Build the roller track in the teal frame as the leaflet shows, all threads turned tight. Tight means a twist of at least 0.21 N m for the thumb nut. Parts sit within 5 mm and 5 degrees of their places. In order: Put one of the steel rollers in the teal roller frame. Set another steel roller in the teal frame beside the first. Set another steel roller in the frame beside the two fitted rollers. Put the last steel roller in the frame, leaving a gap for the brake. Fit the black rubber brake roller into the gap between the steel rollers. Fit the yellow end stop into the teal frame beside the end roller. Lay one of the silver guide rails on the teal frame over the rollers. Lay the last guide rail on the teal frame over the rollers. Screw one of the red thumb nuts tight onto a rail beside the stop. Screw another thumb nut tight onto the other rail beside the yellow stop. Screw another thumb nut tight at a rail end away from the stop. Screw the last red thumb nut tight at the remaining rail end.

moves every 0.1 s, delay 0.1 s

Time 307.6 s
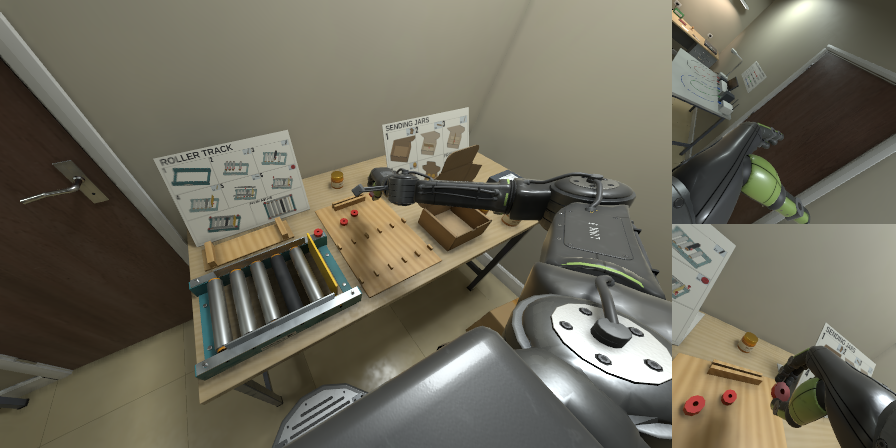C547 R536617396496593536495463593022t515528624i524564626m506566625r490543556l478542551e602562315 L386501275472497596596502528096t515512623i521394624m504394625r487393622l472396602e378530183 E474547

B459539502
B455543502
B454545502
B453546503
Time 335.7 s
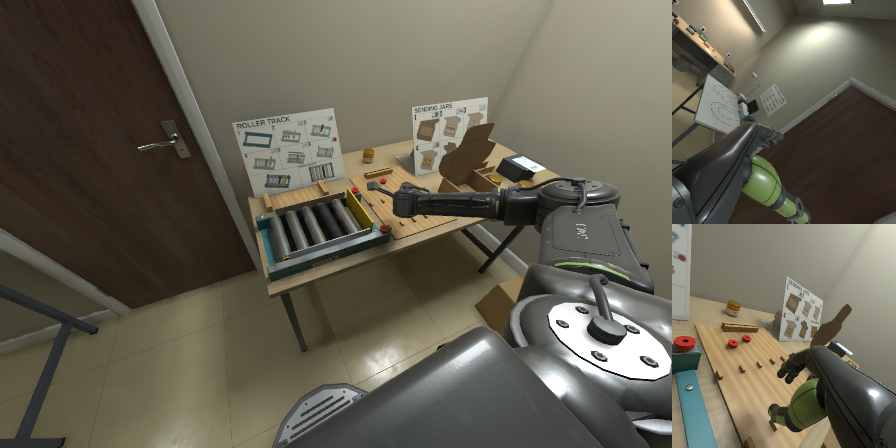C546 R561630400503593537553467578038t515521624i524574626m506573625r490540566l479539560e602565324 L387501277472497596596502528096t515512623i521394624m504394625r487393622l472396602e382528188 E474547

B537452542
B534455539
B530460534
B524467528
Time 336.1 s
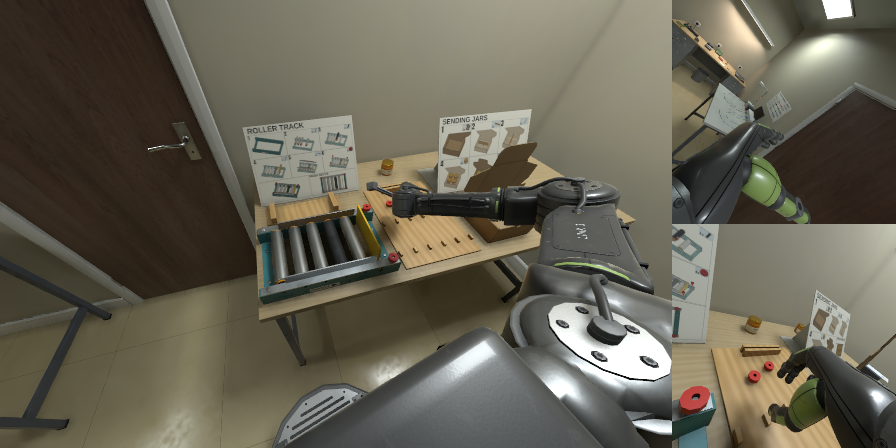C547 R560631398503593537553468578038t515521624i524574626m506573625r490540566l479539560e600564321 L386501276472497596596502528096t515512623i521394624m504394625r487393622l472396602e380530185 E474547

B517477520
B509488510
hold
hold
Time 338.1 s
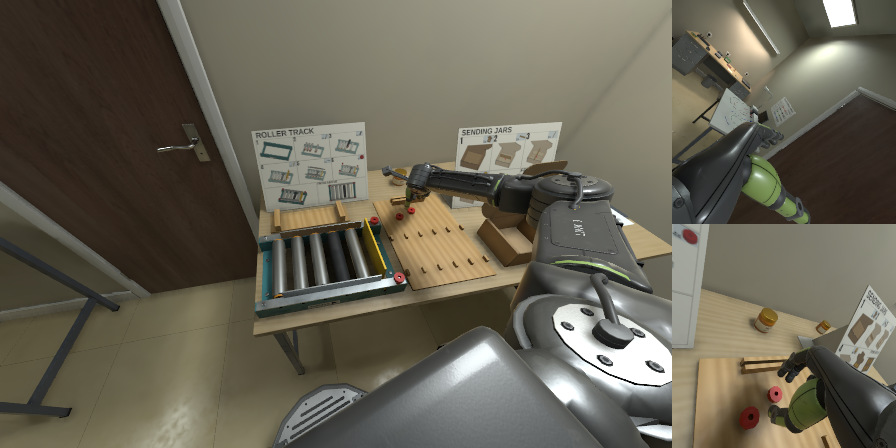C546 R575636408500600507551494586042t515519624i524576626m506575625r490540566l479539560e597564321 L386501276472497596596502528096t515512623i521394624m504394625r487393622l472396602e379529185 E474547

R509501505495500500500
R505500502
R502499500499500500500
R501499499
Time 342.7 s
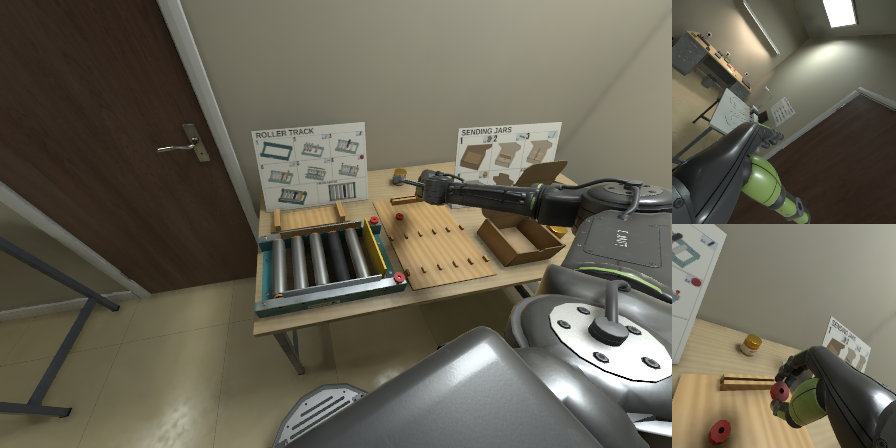C546 R579623404507592537539463584022t515528624i525564626m506565625r490543556l478542551e610560310 L386501276472497596596502528096t515512623i521394624m504394625r487393622l472396602e379529186 E474547

R500499500
hold
B500503503
B498510513
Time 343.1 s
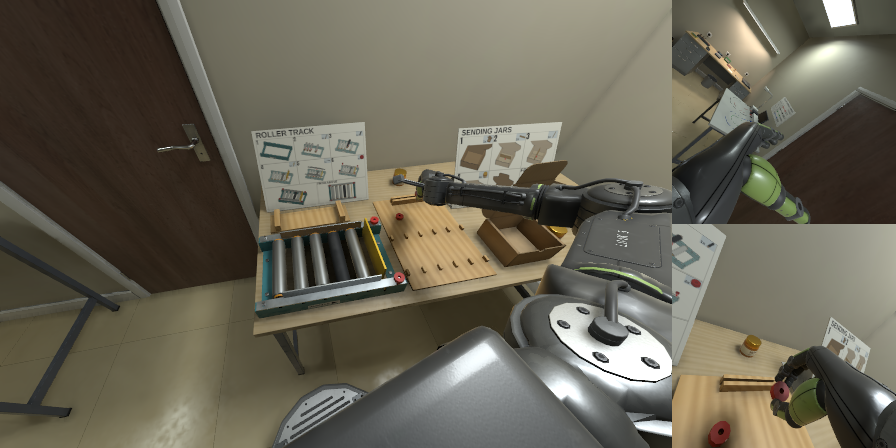C546 R579623404508592537539463584022t515528624i525564626m506565625r490543556l478542551e609560310 L386500276472497596596502528096t515512623i521394624m504394625r487393622l472396602e378529185 E474547

B496521528
B493532543
B491541555
B489547564
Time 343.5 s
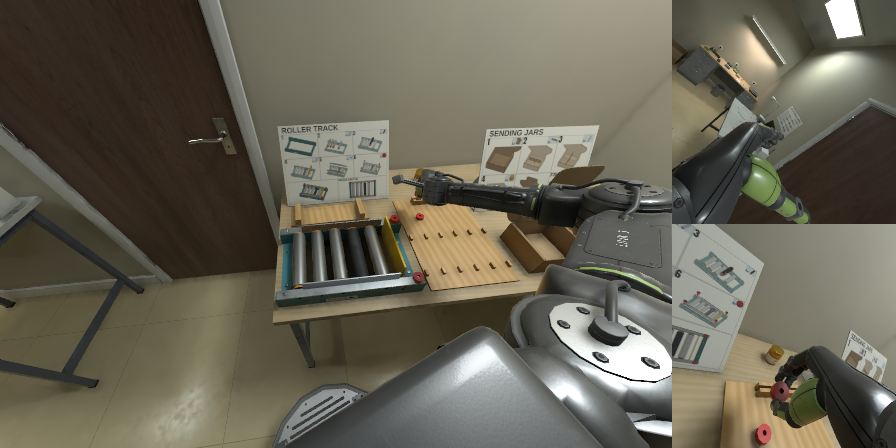C547 R577623404507592537539463584022t515528624i525564626m506565625r490543556l478542551e609560309 L385501276472497596596502528096t515512623i521394624m504394625r487393622l472396602e377531184 E474547

B488552570
B487554573
B487554572
B488551569
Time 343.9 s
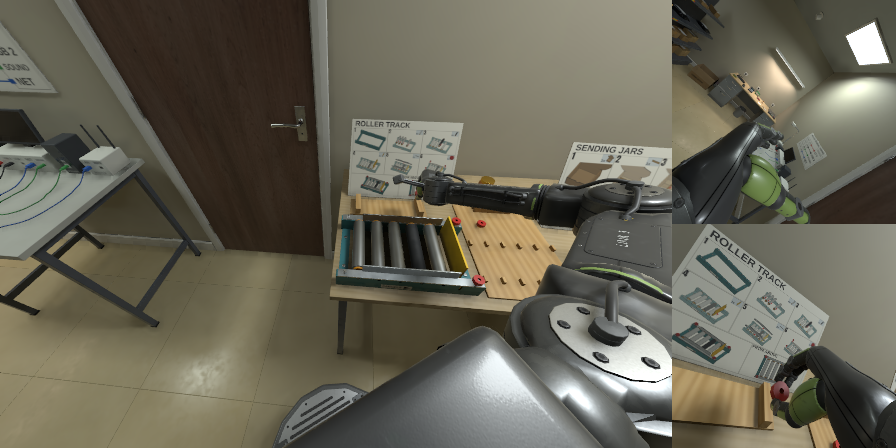C546 R579623404508592537539463584022t515528624i525564626m506565625r490543556l478542551e610560309 L386501276472497596596502528096t515512623i521394624m504394625r487393622l472396602e379529185 E474547

B490546563
B491539553
B493531541
B496520528
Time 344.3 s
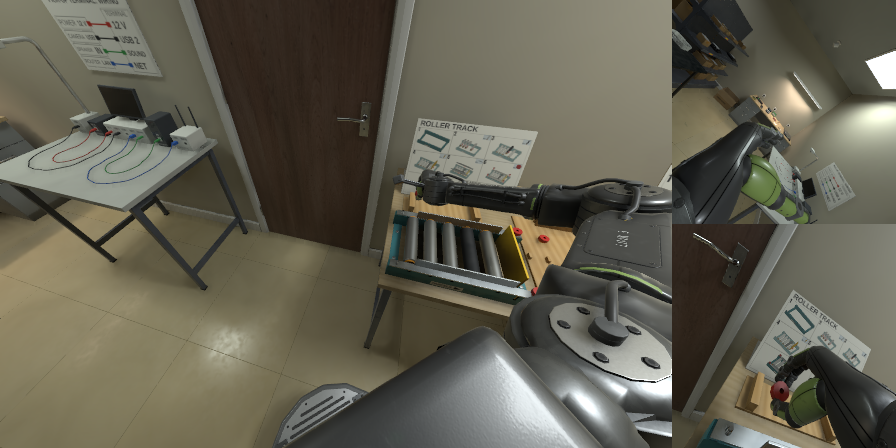C546 R579622405508592538539462584022t515528624i525564626m506565625r490543556l478542551e611560310 L386501276472497596596502528096t515512623i521394624m504394625r487393622l472396602e380529186 E474547

B498509513
L505498503
hold
hold
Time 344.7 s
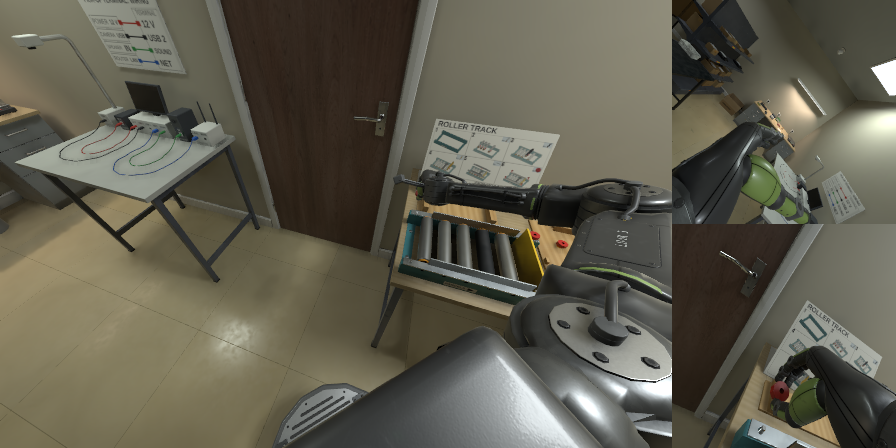C546 R579623405508592537539463584022t515528624i525564626m506565625r490543556l478542551e610560310 L387500277472497596596503528096t515512623i521394624m504394625r487393622l472396602e379529186 E474547

hold
hold
hold
hold
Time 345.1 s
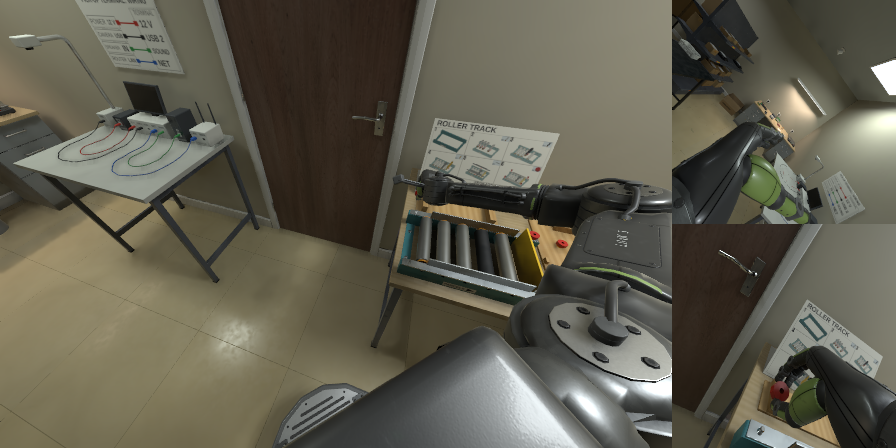C546 R579623404508592538539463584022t515528624i525564626m506565625r490543556l478542551e610560310 L386501276472497596596502528096t515512623i521394624m504394625r487393622l472396602e379529186 E474547

hold
hold
R501501499497499500500
R501503498493498501500
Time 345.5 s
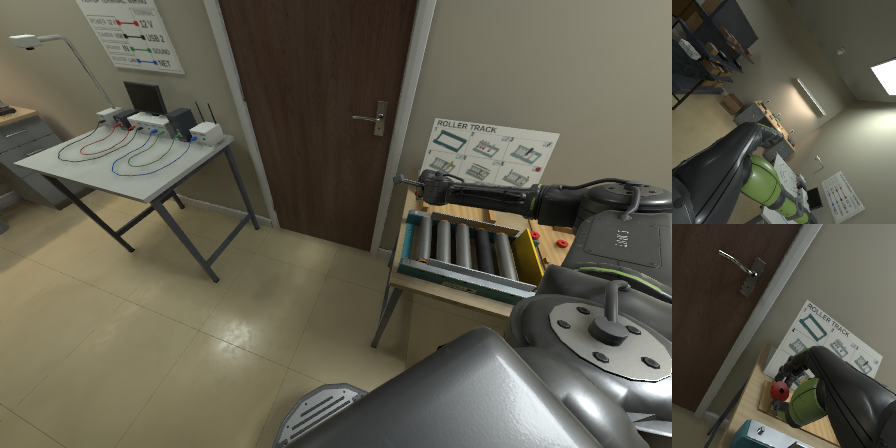C546 R579623404507593536538464585022t515528624i525564626m506565625r490543556l478542551e610560310 L386501276472497596596502528096t515512623i521394624m504394625r487393622l472396602e379529185 E474547

R501505497489497501500
R501507497487496501500
R502508497486496502500
R502507497486496502500
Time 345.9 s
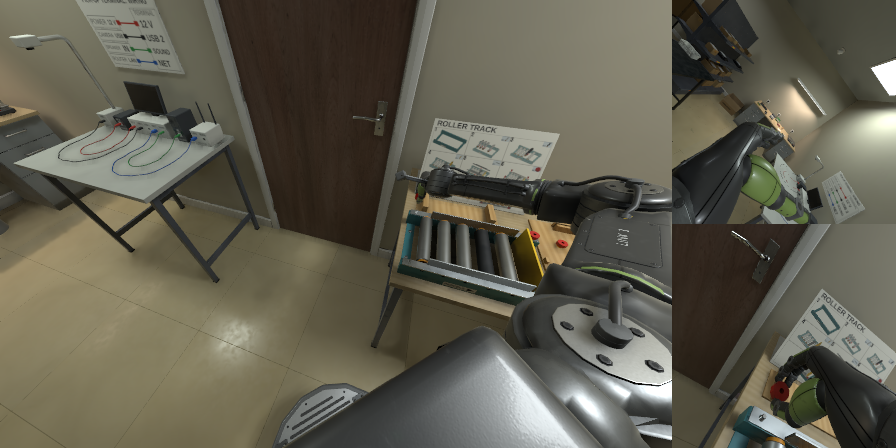C546 R579627403503598518535482592022t515528624i525564626m506565625r490543556l478542551e609559311 L386501276472497596596502528096t515512623i521394624m504394625r487393622l472396602e379529186 E474547

R501506497488496501500
R500505498490497501500
R501503498492498501500
R501502498495499501500
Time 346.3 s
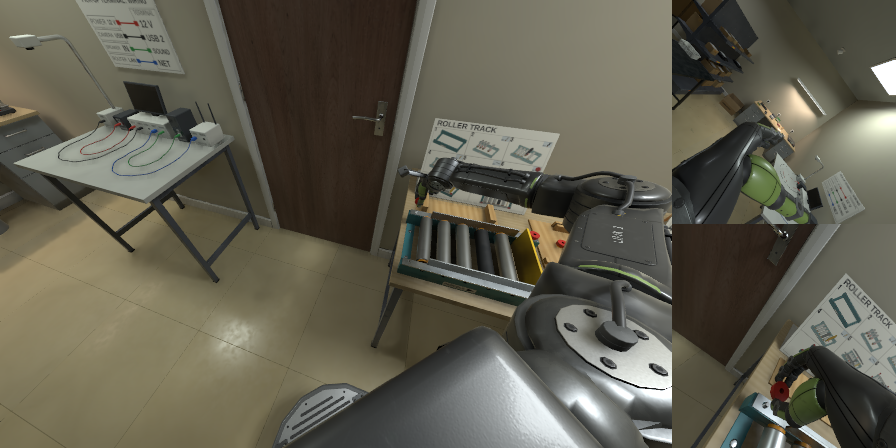C546 R579630401500600503530497595022t515528624i525564626m506565625r490543556l478542551e607559313 L386501276472497596596502528096t515512623i521394624m504394625r487393622l472396602e379529185 E474547

R500501498497499500500
hold
Rt503516496
hold
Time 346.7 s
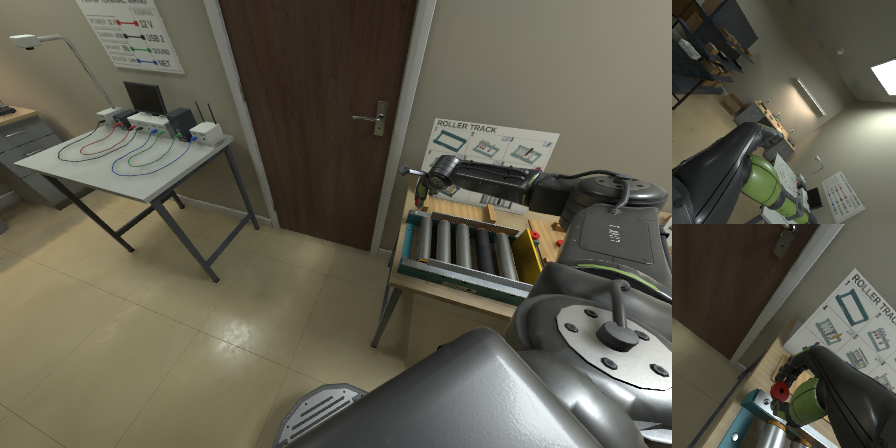C546 R579630401500600500529500596022t515528624i525564626m506565625r490543556l478542551e607559313 L386501276472497596596502528096t515512623i521394624m504394625r487393622l472396602e379529185 E474547

hold
R499500496
R497502492
R496502491
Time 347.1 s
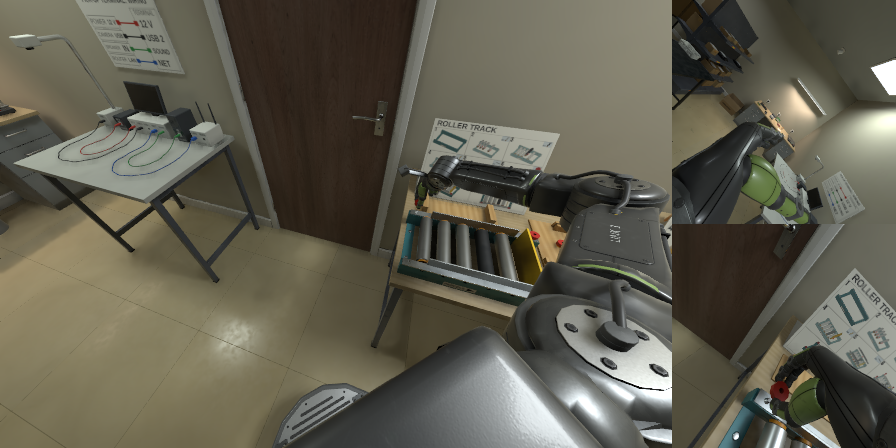C546 R579631400500600500530500596022t516528624i525565626m506565625r490543556l478542551e607559313 L386501276472497596596502528096t515512623i521394624m504394625r487393622l472396602e379529185 E474547

R496501493
R498500496
hold
R500499498
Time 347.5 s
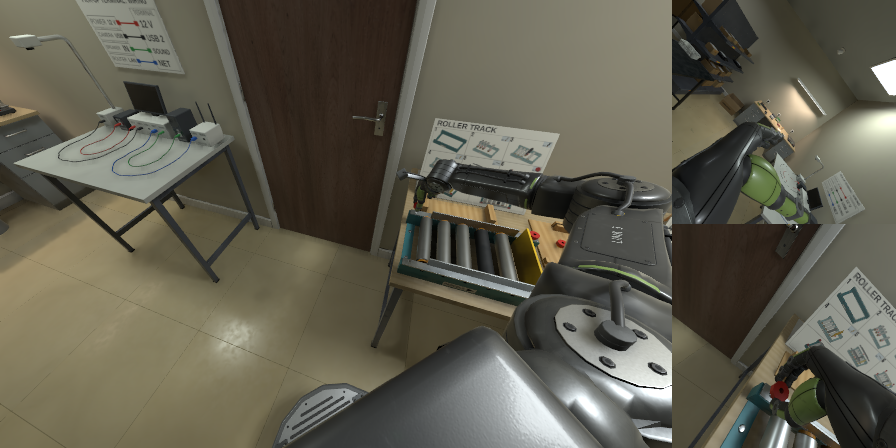C546 R578632398500600500529500596022t516528624i525565626m506565625r490543556l478542551e608559312 L386501276472497596596502528096t515512623i521394624m504394625r487393622l472396602e379529185 E474547

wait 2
Rt501516495
hold
R500500499
R500502499
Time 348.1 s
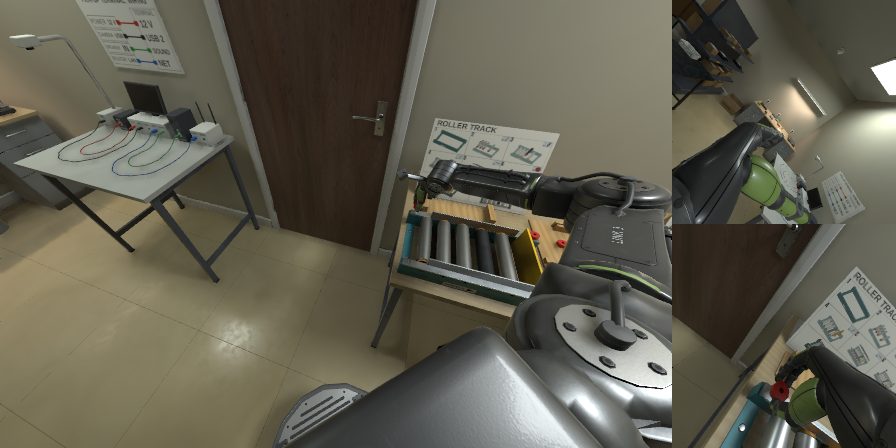C546 R578632398500600500530500596022t516528624i525565626m506565625r490543556l478542551e608559312 L386501276472497596596502528096t515512623i521394624m504394625r487393622l472396602e379529186 E474547

R500502499
R500501499
R501501499
R501501500t500515496
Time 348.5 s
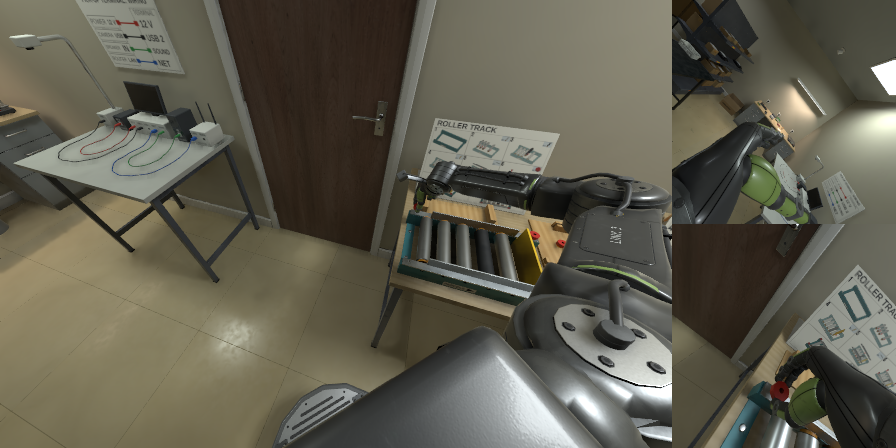C546 R578633398500600500530500596022t516528624i525565626m506565625r490543556l478542551e608560312 L386501276472497596596502528096t515512623i521394624m504394625r487393622l472396602e379529185 E474547

R501501500
R501501499
R500501499
hold
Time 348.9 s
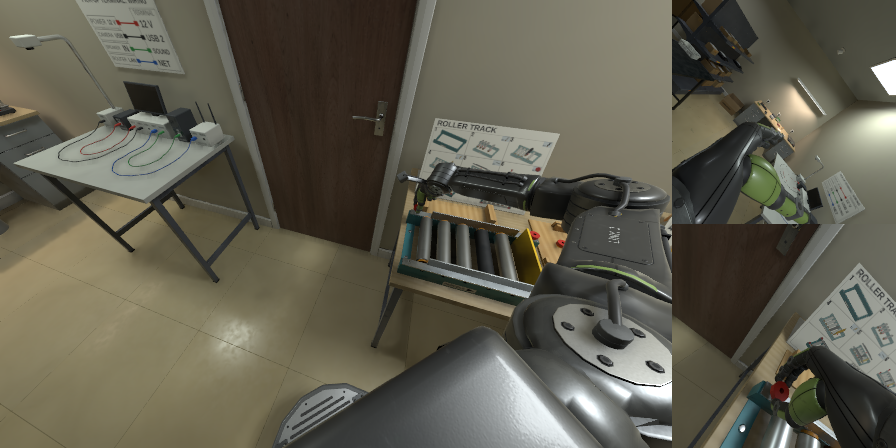C546 R579634398500600500529500596022t515528624i525565626m506565625r490543556l478542551e607560312 L386501276472497596596502528096t515512623i521394624m504394625r487393622l472396602e379529185 E474547

R499500498
hold
hold
hold
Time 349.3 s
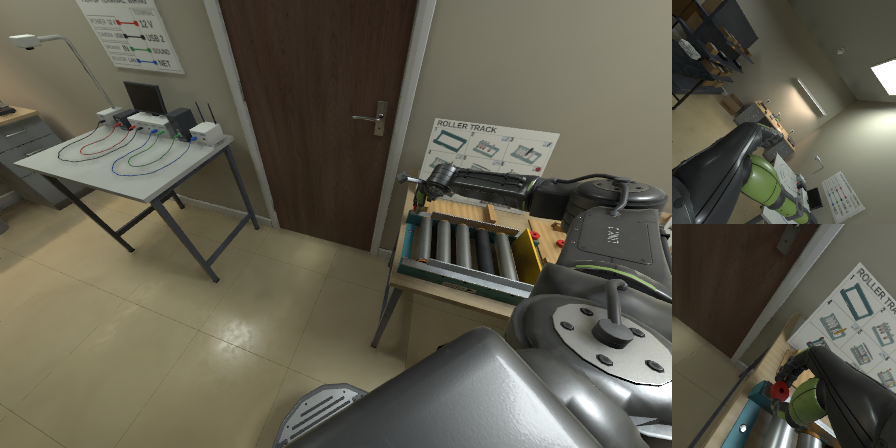C546 R578635398500600500530500596022t515528624i525565626m506565625r490543556l478542551e607560312 L386501276472497596596502528096t515512623i521394624m504394625r487393622l472396602e379529185 E474547

R500499499500508500500
R500500499500516500500
R499501499500520500500
R499501499500520500500
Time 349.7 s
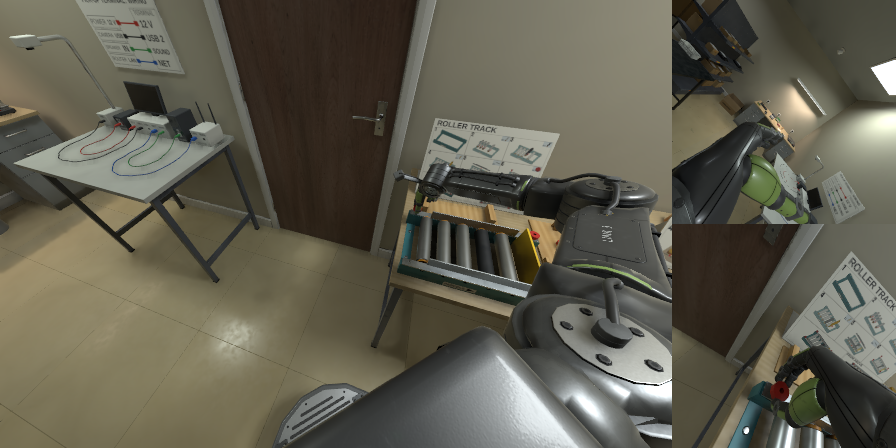C546 R578635398500600500547500588022t515528624i525565626m506565625r490543556l478542551e605561315 L386501276472497596596502528096t515512623i521394624m504394625r487393622l472396602e379529185 E474547

R500501499500519500500
R500501499500518500500
R500501499500512500500e491500508
hold
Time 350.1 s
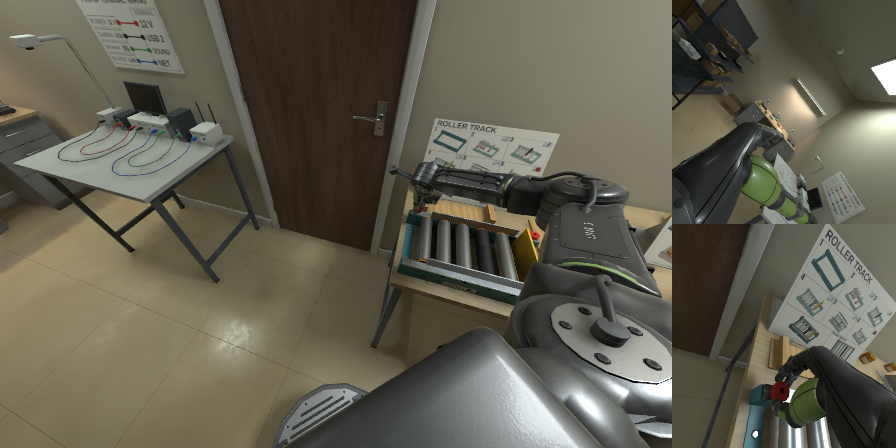C546 R578636399500600500567500574022t514528624i525564626m506565625r490543556l478542551e601563319 L386501276472497596596502528096t515512623i521394624m504394625r487393622l472396602e379529186 E474547

Rt504515496i497490497
hold
Rt503511497i498492497m500495498
Rt500504499i500497499m500498499
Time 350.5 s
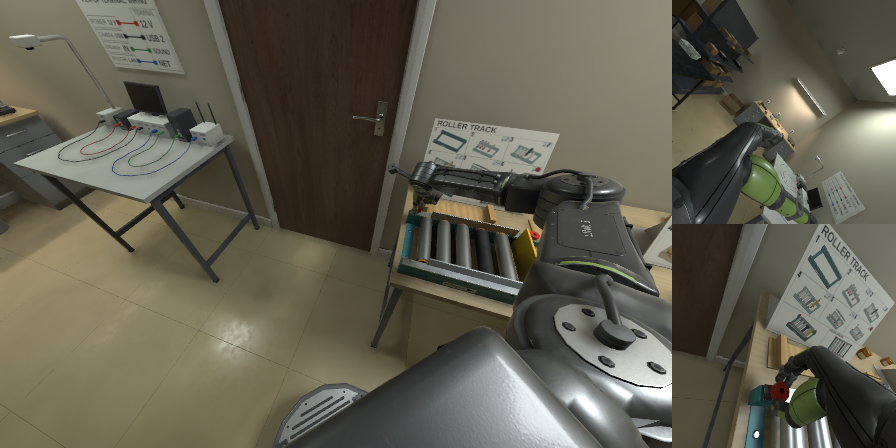C546 R578636399500600500568500574022t515528624i524565626m506565625r490543556l478542551e601562319 L386501276472497596596502528096t515512623i521394624m504394625r487393622l472396602e379529186 E474547

Rt499499500i501501500m500501500
Rt499497500i501503500m500504500
Rt499495500i500505500m500506500
Ri500504500
Rt500498500i500504500m500502500r500499501l500499501
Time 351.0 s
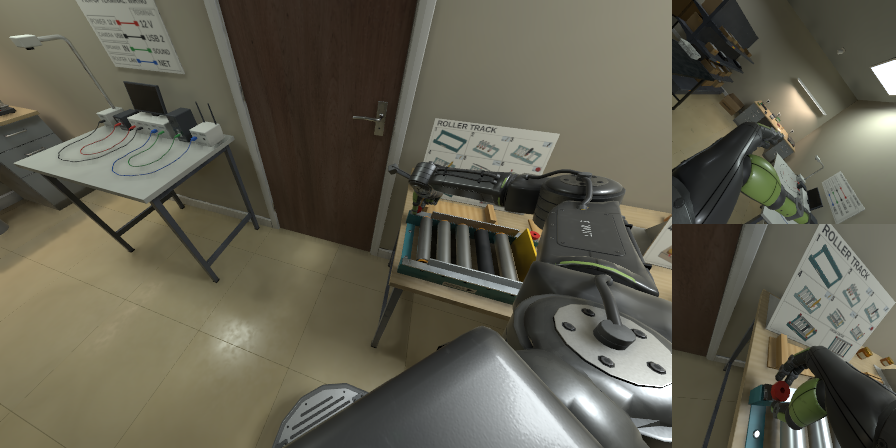C546 R578636398500600500568500574031t514523624i525569625m506570625r490543556l478542551e600562319 L386501276472497596596502528096t515512623i521394624m504394625r487393622l472396602e379529185 E474547

R500498499t501500500i500502500r500499502
R501498500i499501500r500498506l501498505
R506497506i499500500r500499504l501499504
R509496512r500499507
